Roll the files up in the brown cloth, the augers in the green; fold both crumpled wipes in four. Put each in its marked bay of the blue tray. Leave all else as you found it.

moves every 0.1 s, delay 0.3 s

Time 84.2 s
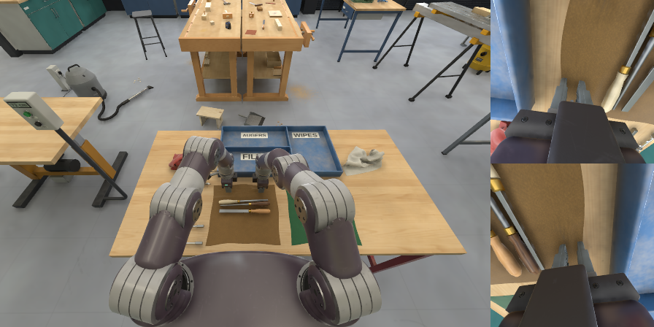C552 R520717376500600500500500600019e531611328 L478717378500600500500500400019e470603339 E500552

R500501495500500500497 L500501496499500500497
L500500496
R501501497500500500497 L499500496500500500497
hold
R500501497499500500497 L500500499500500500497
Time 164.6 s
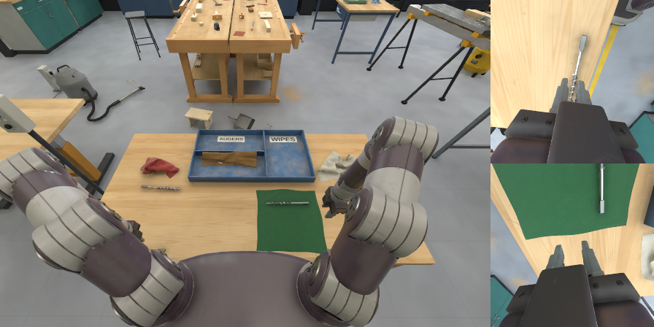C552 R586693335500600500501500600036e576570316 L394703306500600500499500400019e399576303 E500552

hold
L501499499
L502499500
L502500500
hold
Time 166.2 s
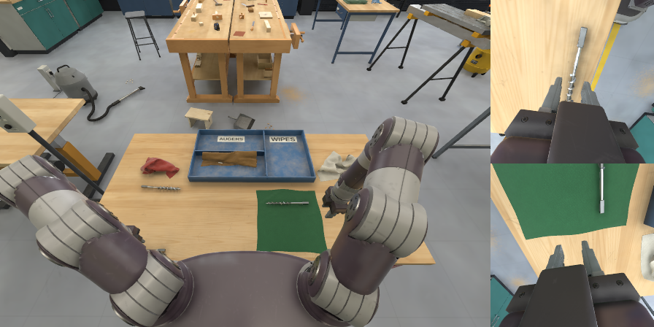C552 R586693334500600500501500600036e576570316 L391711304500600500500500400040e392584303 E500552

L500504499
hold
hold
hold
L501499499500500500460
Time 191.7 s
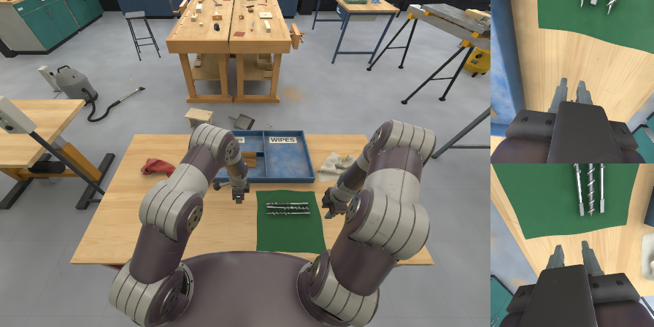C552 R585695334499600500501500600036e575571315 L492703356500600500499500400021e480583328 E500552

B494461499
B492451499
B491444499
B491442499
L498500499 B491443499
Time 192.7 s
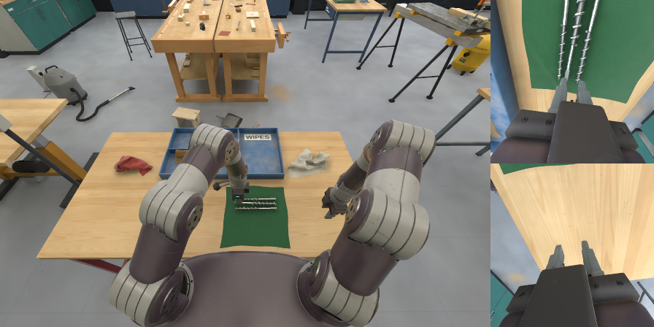C552 R585695334499600500501500600036e575571315 L491704356499600500499500400021e480583328 E500552

hold
hold
hold
hold
hold
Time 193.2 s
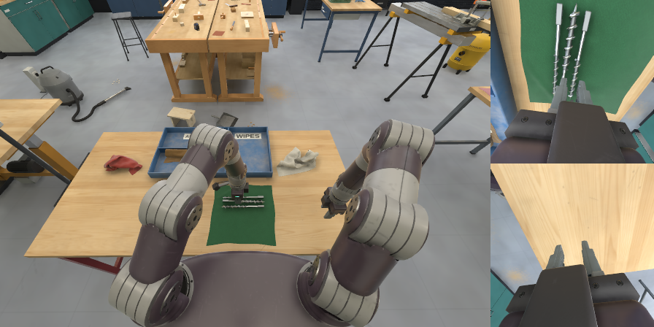C552 R584695334499600500501500600036e574571315 L490704356500600500499500400021e479583328 E500552

hold
hold
hold
R491500504 L497500501500500500514
R482502509 L496500504
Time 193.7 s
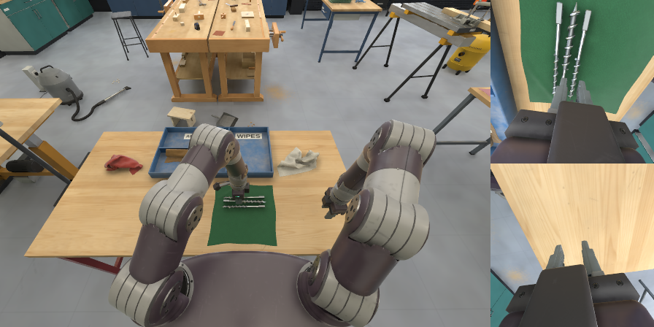C552 R585695334499600500501500600036e575571315 L491704356499600500498500400021e480583328 E500552

R471504515 L494500507
R463506519 L492501509
R460506521 L491502510
R459506521 L492501510
R459506521 L492501509
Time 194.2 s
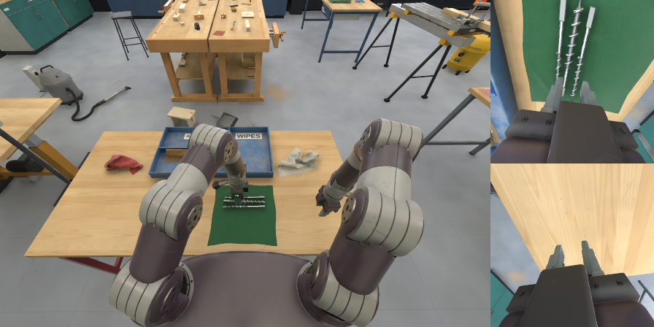C552 R578696338500600500501500600036e570572319 L490704358499600500498500400035e479584329 E500552

R460506520 L492501508
R460506521 L492501510
R459506521 L492501510501499499500
R459506521 L492502510
R460506521 L492501509
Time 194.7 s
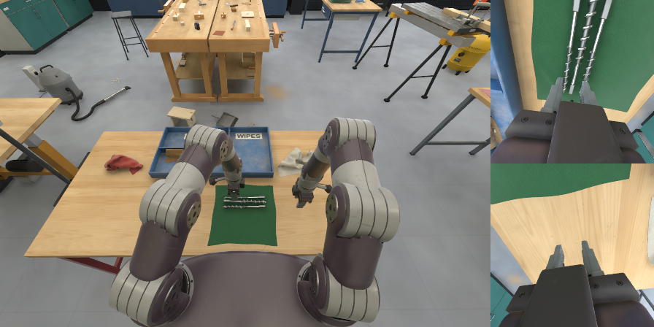C552 R558700350500600499501501600036e554577326 L486705363500600499499499400035e476587331 E500552

R460506521 L492501509
R460506521 L492501510
R460506521 L492501510
R462505520 L492501509
R469504516 L494501507
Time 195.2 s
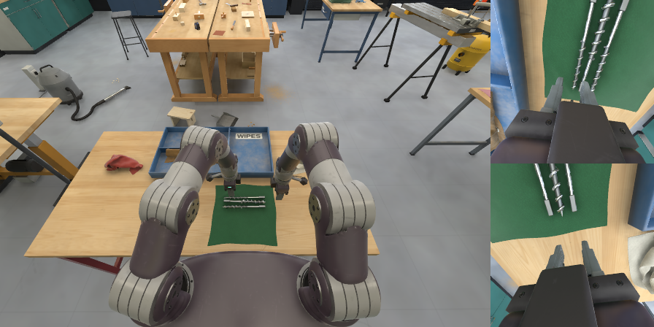C552 R539703360501600499501501600036e539584331 L483706368500600500499500400035e473589333 E500552

R477503512 L496500505
R488501506 L498499502
hold
hold
hold
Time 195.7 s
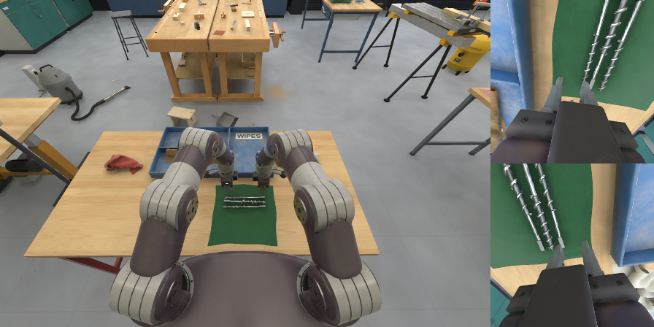C552 R519707372501600500501500600036e529593333 L479707373500600500499500400035e470592335 E500552

hold
hold
L501499499
hold
L501499499
hold
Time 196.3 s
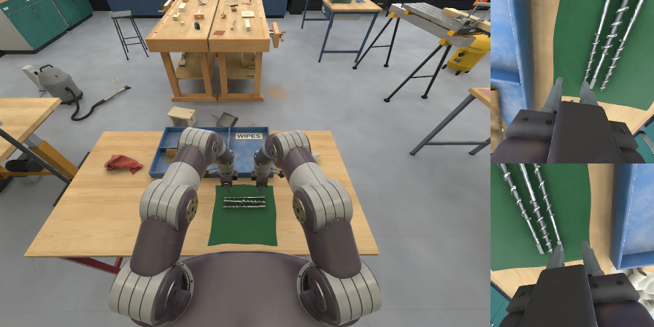C552 R518707372500600500501500600036e528593333 L479707374500600500499500400035e470592335 E500552

hold
R500506504 L500506506
R500513509 L500514512
R500519508 L500520510
R500521504 L500521506
R500518501 L500518502
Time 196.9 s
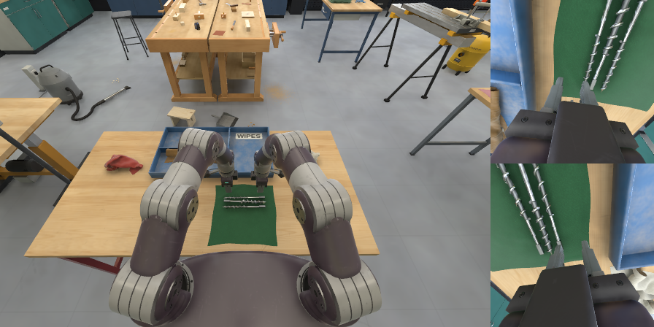C552 R518708373500600500501500600036e528595334 L479708375500600500499500400035e470594336 E500552

R500513499 L500513499
R500508499 L500508498
R500504499 L500504499
R500502499 L500502500
R500501499500500500497
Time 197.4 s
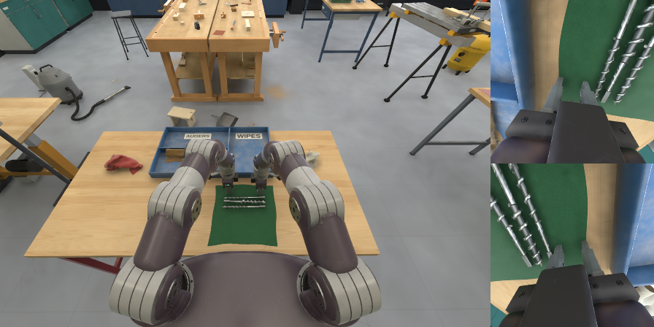C552 R518717376500600500501500600036e528605335 L479718378500600500499500400035e470605337 E500552

hold
hold
hold
hold
R500501499500500500497 L500501499500500500497
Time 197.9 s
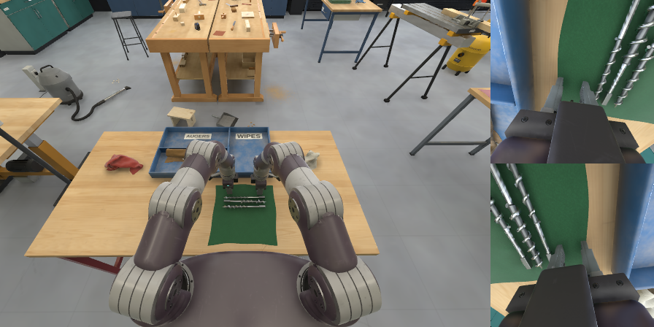C552 R518719376500600500501500600034e528606336 L479719379500600500500500400035e470606338 E500552

hold
R500501499500500500497 L500501498499500500497
hold
R500501498501500500497 L500501498500500500497
hold
R500502499500500500497 L500501498499500500497
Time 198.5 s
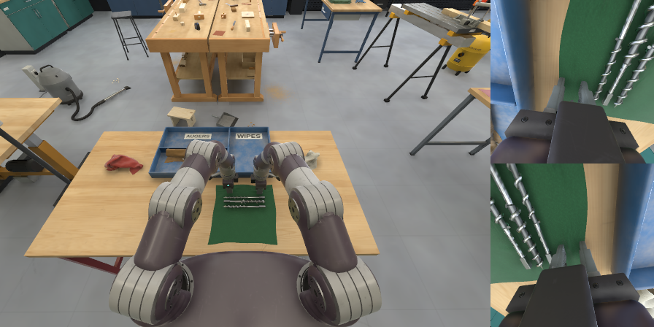C552 R518719376500600500501500600028e528606336 L479719379500600500500500400030e470606338 E500552

hold
R500501499500500500497 L499501498500500500497
hold
R501501499500500500497 L500501498499500500497
hold
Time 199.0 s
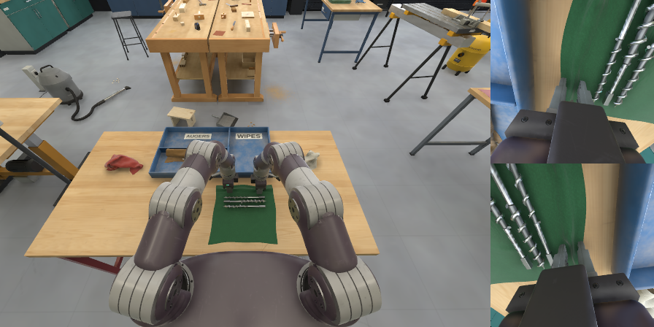C552 R518719376500600500501500600023e528606336 L479719379500600500500500400024e470606338 E500552

R500501499500500500497 L500501498500500500497
hold
R500501498500500500497 L500501498500500500497
hold
R500501498500500500497 L499501498499500500497
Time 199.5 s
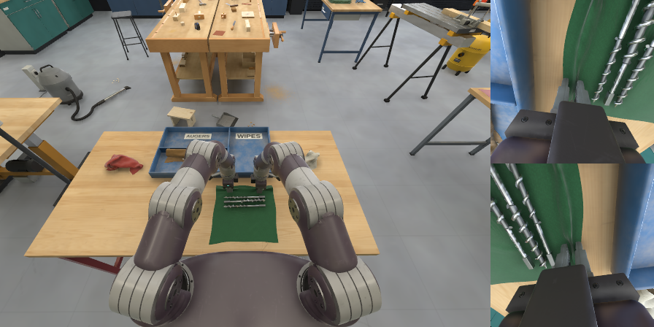C552 R518719376500600500501500600015e528606336 L479719379500600501499501400016e470606338 E500552

hold
R501501499500500500497 L500501498500500500497
hold
R500501498500500500497 L500501498500500500497
hold
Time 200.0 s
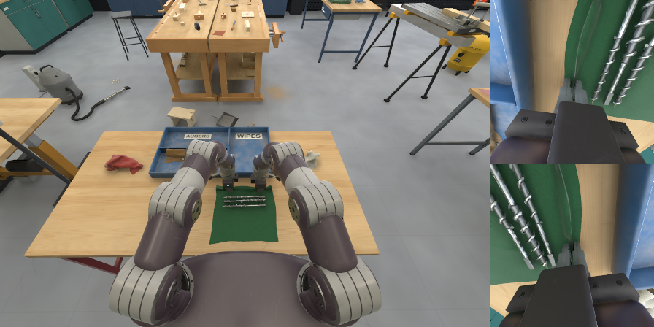C552 R518719376500600500500500600003e528606336 L479719379500600500499500400006e470606338 E500552

hold
hold
hold
R501501498500500500507 L500501499499500500507
hold
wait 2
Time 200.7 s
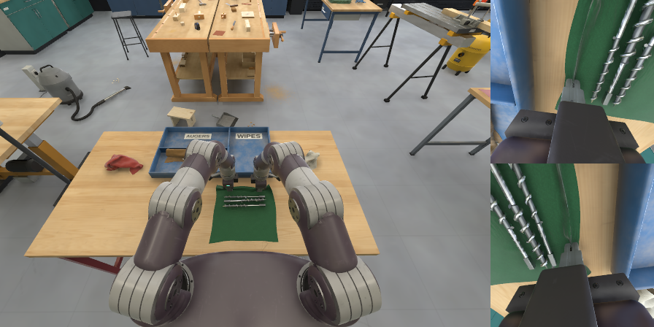C552 R518719376500600500500500600002e528606336 L479719379500600501499501400002e470606338 E500552

hold
R500502498499500499490 L500501499500500500490
hold
R501501498500500500500
hold
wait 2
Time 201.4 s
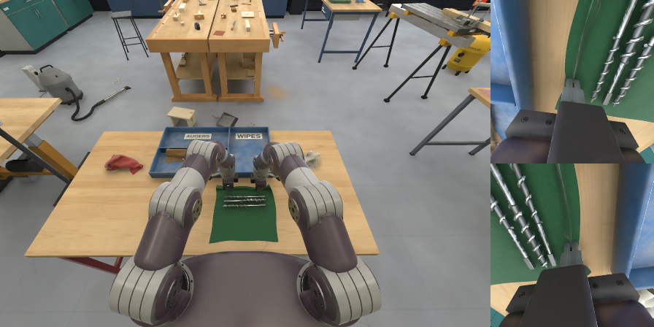C552 R518719376501600500501500600002e528606336 L479719379500600500499500400002e470606338 E500552

hold
R500499498 L500499497
R500496497 L500496496
R500492495 L500492494
R500489494 L500488492
R500489492502500501500 L499488491503500499500
R499490492505500501500 L499489491505500498500
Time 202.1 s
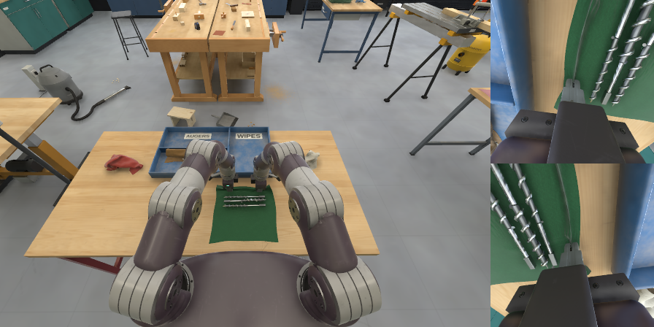C552 R518719376500600500500500600002e528605335 L479719378500600500499500400002e470605338 E500552

R499490491507500502500 L500491491507500498500
R500491490508499502500 L500491490507500499500
R501492490508499502500 L500492489508500499500
R501493489508500502500 L500494489508500498500
R500495488508500503500 L499495489509500498500
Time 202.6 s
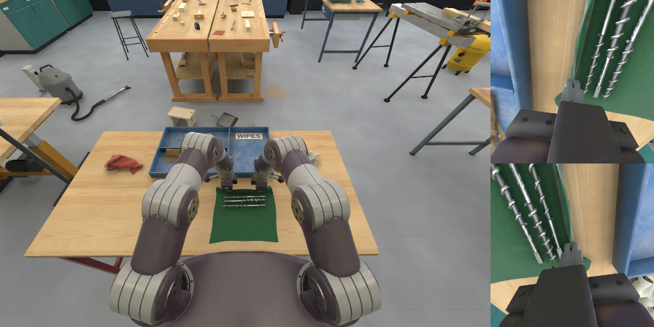C552 R518713372498600507501493600002e528597333 L479714374502600507499507400002e470596335 E500552

R499496488509499503500 L498496489509501498500
R500497489509499502500 L500496488509501498500
R500497489509500502500 L500497488509500498500
R500498488509500502500 L500499488509500498500
R500500487509499501500 L500500488509500499500
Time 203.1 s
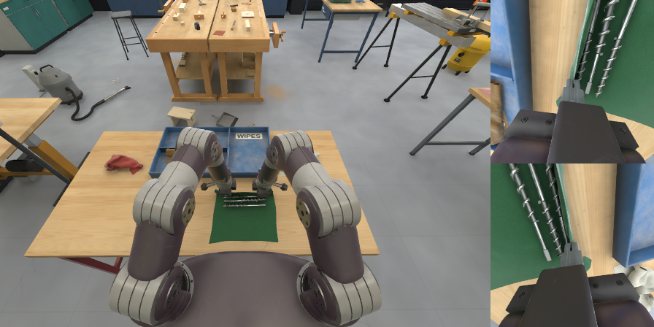C552 R518711367494598521500479598002e528590329 L479711369505598521500521402002e470589332 E500552

R500501488509499501500 L500501489509500499500
R500501489509500501500 L499501488509501500500
R500501488509500501500 L499501488509501500500
R500502487509500500500 L499501488509500500500
R500502488509500500500 L500503488509500500500
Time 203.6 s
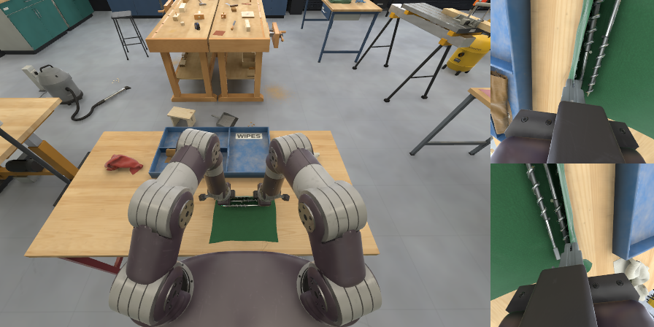C552 R518710361491592538500461592002e527589326 L479710362509592538500539408002e472589330 E500552

R501503489509500500500 L500503489509500500500
R501503491507500501500 L499503491507500500500
R500502493505500501500 L499502493505500500500
R500500496503500500500 L499501496503500500500
hold
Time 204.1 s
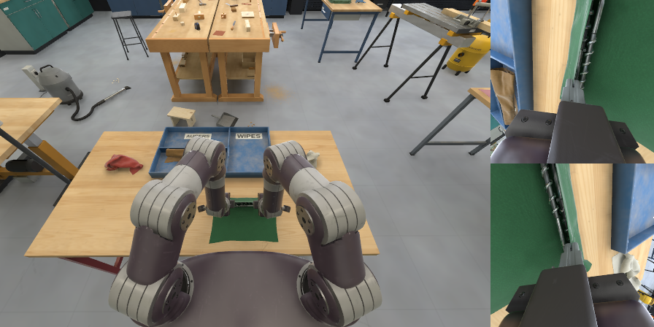C552 R518712355490584553500447585002e523594324 L479712356510584553500553415002e475594328 E500552

L500499499
hold
R501500498
R501500496 L500499497
R501499495 L500499495
R501499496 L499500495
